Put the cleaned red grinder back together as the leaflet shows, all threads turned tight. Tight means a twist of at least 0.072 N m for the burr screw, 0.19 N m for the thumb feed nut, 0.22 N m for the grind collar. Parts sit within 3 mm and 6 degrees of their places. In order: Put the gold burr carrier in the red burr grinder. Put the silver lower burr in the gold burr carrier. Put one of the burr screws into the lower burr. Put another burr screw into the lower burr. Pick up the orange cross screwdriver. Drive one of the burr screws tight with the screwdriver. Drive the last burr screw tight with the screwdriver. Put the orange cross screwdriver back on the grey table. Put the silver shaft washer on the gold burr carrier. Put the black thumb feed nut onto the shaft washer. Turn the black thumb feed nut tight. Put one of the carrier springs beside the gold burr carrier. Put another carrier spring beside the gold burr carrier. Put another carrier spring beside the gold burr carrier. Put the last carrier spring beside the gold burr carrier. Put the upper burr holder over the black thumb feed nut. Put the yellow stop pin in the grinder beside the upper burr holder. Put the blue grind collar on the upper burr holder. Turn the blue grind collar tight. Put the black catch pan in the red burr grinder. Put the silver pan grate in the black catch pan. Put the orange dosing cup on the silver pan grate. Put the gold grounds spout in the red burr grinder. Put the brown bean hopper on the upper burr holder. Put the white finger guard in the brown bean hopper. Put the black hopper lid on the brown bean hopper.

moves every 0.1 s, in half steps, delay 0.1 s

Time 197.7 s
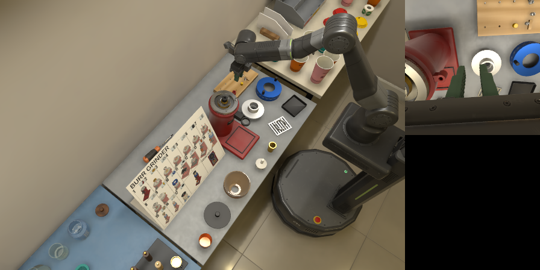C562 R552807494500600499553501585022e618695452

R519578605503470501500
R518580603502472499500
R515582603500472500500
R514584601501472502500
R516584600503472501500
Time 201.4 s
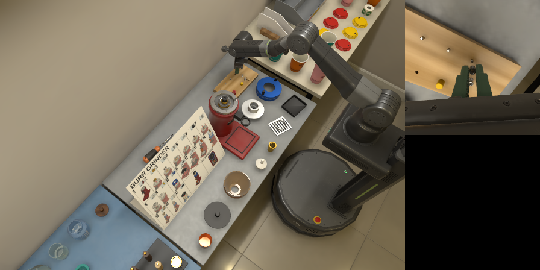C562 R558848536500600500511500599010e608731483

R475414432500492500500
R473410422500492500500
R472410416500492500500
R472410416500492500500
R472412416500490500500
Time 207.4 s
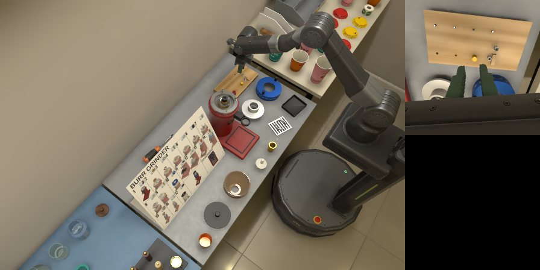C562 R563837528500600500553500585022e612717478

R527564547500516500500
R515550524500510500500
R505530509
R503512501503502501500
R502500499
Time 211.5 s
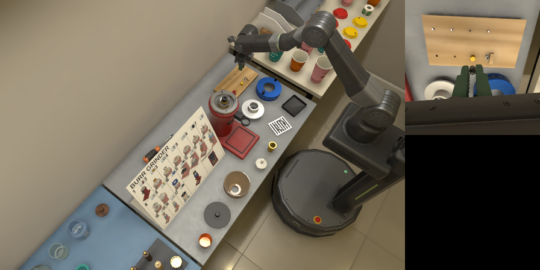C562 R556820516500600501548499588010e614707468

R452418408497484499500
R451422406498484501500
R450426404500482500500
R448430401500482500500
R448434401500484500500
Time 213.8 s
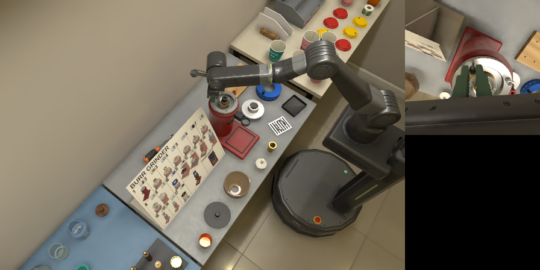C562 R520794450500600500512500599010e606705431

hold
R503500501
R503502501
R503506501
R503506501
R503506501
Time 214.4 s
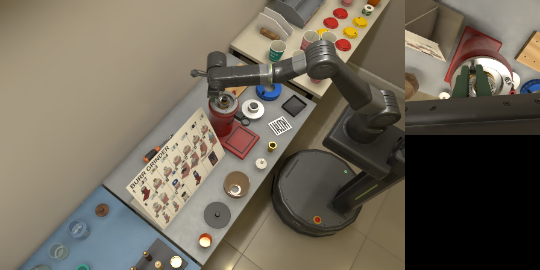C562 R520795450500600500512500599010e606705431

R503506501
R503506501
R503506501
R503506501
R503506501
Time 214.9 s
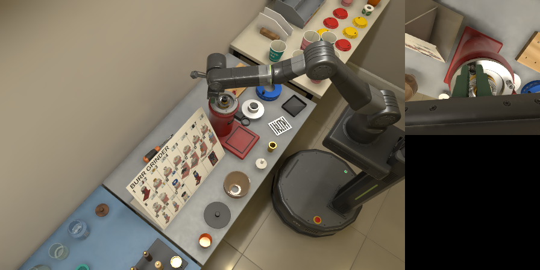C562 R520798451500600500512500599010e605706431

hold
R504500500
hold
hold
hold
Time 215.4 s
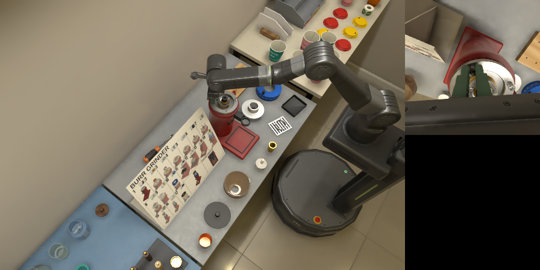C562 R520798450500600500512500599010e605706431

R502498499500500500508
hold
R503498501
hold
R503490501
R503476501
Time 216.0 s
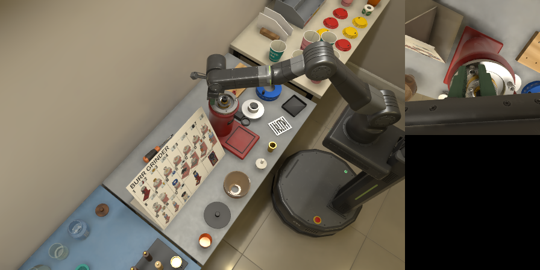C562 R520797450500600500512500599018e605706431

R509458509500502500504
R519446524500504500500
R535454549500508500500
R553480580500514500500
R566508601500516500500
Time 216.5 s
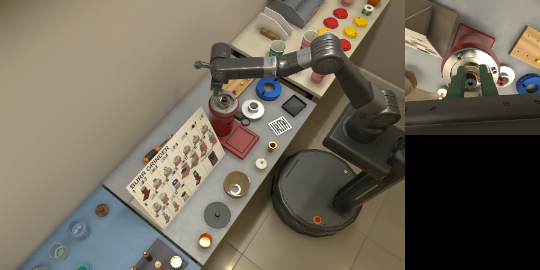C562 R527788461500600500518500598022e611699436

R569526606500516500500
R567540602500516500500
R566550601500518500500
R567556598500518500500
R565560597500518500500
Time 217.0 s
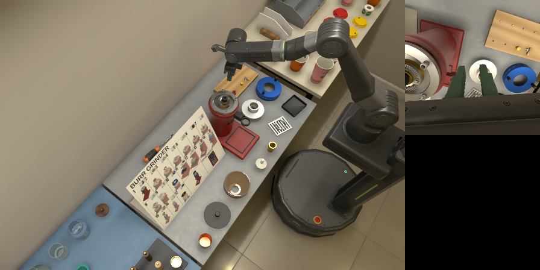C562 R544800488500600500534500594022e616697450

R563564594502518499500
R562570592502518499500
R560574588501518502500
R557578587501518502500
R554582582500516500500
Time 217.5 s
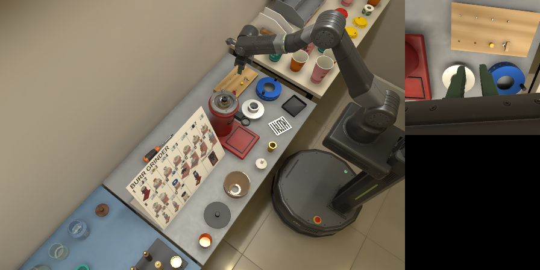C562 R561822515500600500550500586022e616703466

R552588577500516500500
R543592565502514499500
R532594549503512501500
R519582528501510502500
R511560512
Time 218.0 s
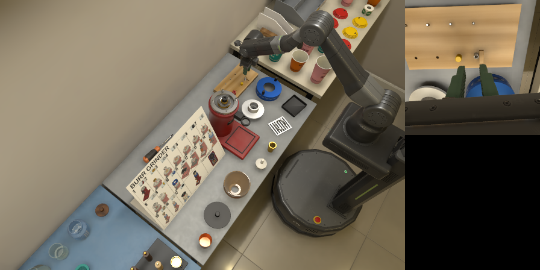C562 R569844528500600499559501581022e613718480

R504534503
hold
hold
R502498499
hold
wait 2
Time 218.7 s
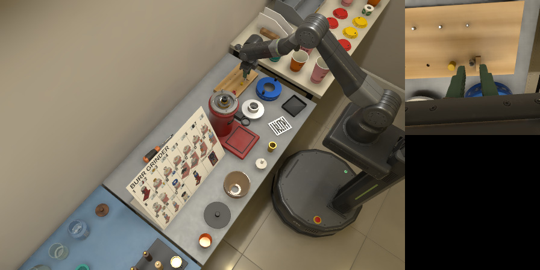C562 R570848529500600500560500580022e612721481

R498500496
hold
hold
hold
R502514499
R504530500
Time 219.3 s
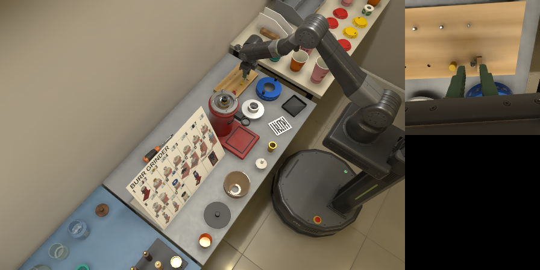C562 R570851528500600500560500580022e611722481

R503534501
R502526499
R502514499
R502504499
hold
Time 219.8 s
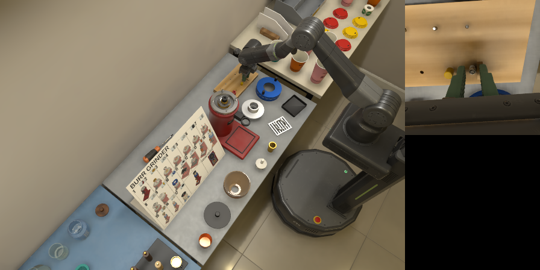C562 R570856529500600500560500580022e610726483

R501498497502502499496
hold
R502498499500500500500
R503498501500500500496
R502498499500500500500
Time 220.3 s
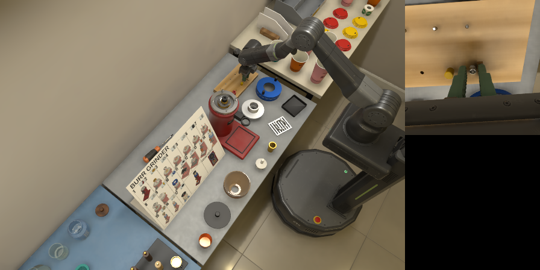C562 R570856529500600500560500580014e609726482

R501498497500500500496
hold
R500500500500500500497
hold
hold
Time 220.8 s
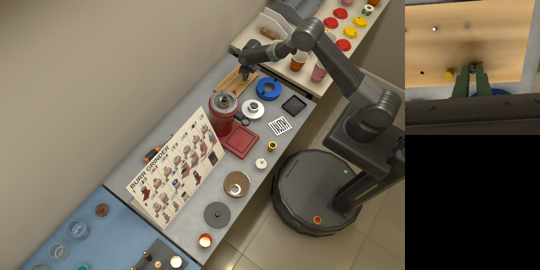C562 R570856529500600500560500580010e609727482

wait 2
R502478499
R503452496500498500500
R496422484500494500500
R490404469500490500500
R481396447500488500500
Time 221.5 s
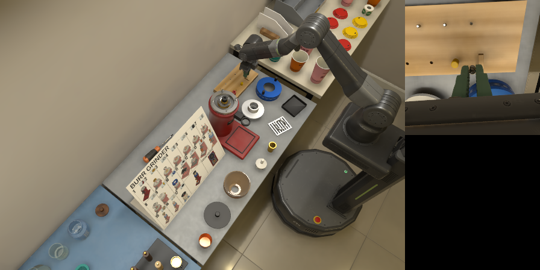C562 R569841525500600500557500582010e613716478

R474398430500486500500
R468404417500486500500
R467410411500484500500
R464414406500484500500
R465418403499484498500
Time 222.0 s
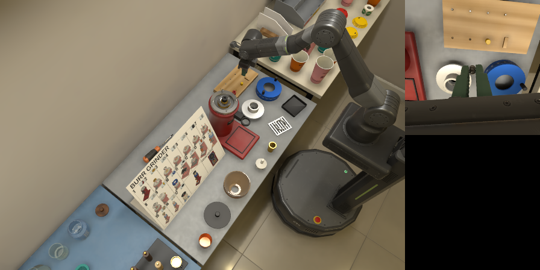C562 R559814501500600501544499590010e618699460

R464424401499484498500
R462428398498482501500
R461430396498482501500
R460432394500484500500
R459440393500484500500
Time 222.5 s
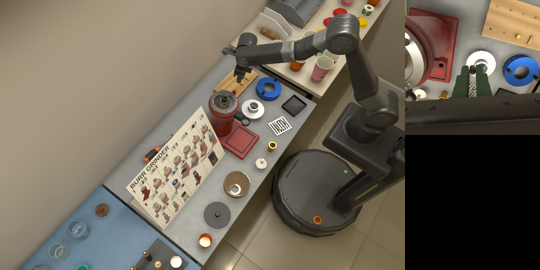C562 R548795473500600501529499596010e622690443

R459446391500482500500
R458456386498484501500
R457466385498484501500
R461492396500486500500
R467518411499488498500
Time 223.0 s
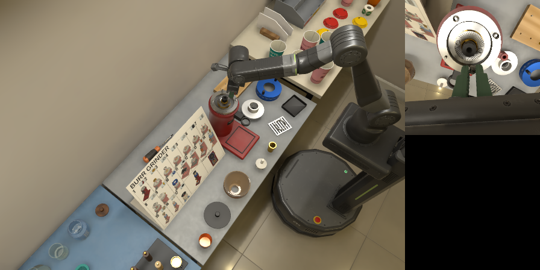C562 R538787446500600501516499599010e620690429

R480534445497492499500
R495534478498494501500
R504522498
hold
hold
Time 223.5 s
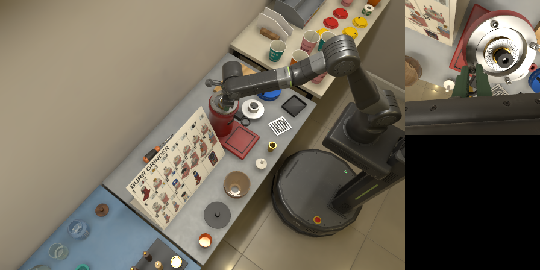C562 R535794439500600500512500599010e616693425

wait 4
R505498502
hold
R503496501
hold
R503498501
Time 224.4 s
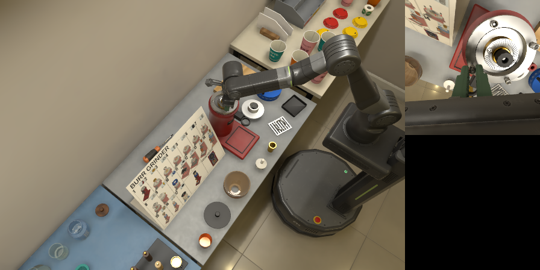C562 R535794439500600500512500599010e616693425

R503504501
R503508501
R503510501
R504508500
R504508500
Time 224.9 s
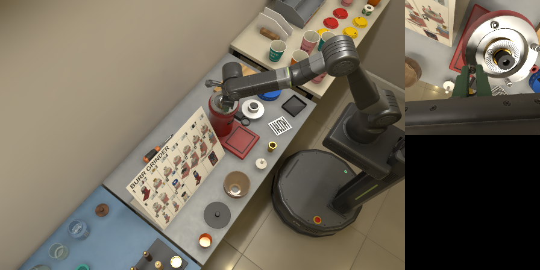C562 R535796439500600500512500599010e616694425

R503510501
R503508501
R503504501
hold
hold
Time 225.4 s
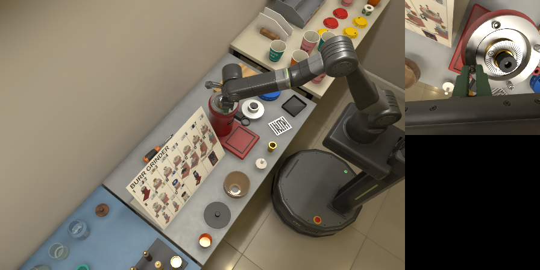C562 R535798439500600500512500599010e615694425

R502500499500500500508
hold
hold
hold
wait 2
R504488500
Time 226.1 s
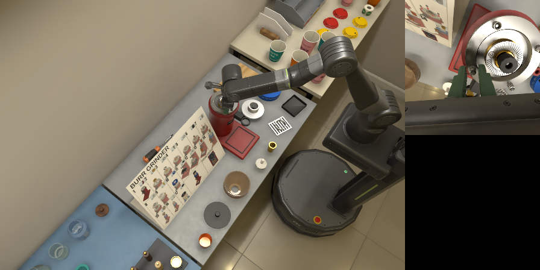C562 R535798439501600500512500599018e615695425

R503474501
R506454503501502502540
R511438508500504500540
R528436524500504500540
R554448551500506500540
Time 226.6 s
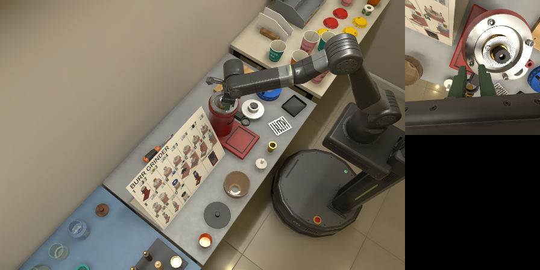C562 R536788440500600500513499599018e621689426

R574478572500510500540
R582520579500512500533
R580554575500510500500
R575570569500510500500
R570580565500510500500
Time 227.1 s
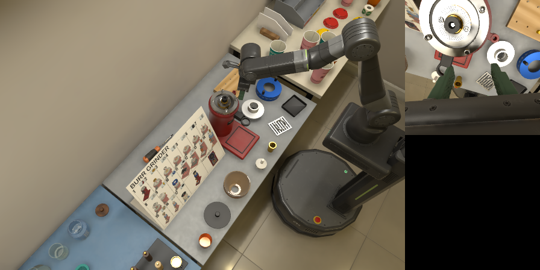C562 R555791459500600500522500598061e630683435

R566588560500510500500
R561594556500510500500
R556598550500510500500
R548604545500510500500
R542610537502510499500
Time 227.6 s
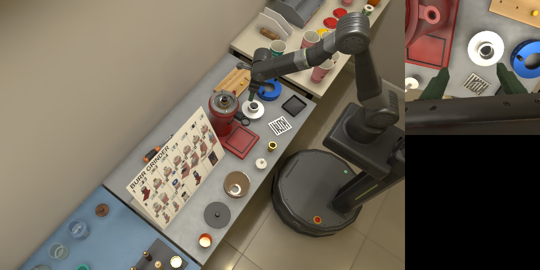C562 R571816474500600500531500595076e623689446

R533608528503508501500
R523600517501506502500
R512582510500504500500
R506560503500504500500
R503534501
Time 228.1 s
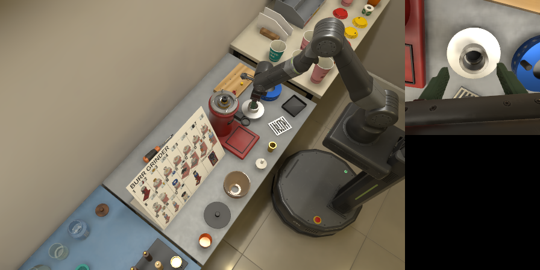C562 R577844480501600500537500593076e611703452

R503512501
hold
hold
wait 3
R499498498
hold
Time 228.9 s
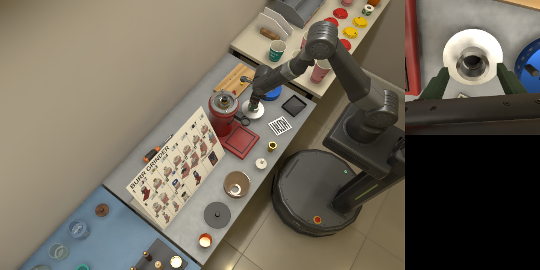C562 R577846480500600500538500593076e610705453

R502500499
hold
hold
R504518500
R505536502
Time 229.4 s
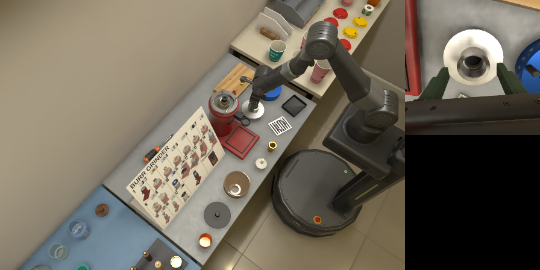C562 R577847480500600500538500593076e609706453

R504542503
R503534501
R502518499
hold
hold
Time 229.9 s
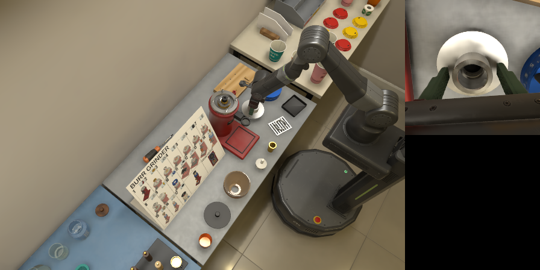C562 R577854480500600500538500593076e605711454

R502498499500500500460
R502498499500500500460
R503498501500500500460
hold
R502500499500500500460
R502498499500500500490
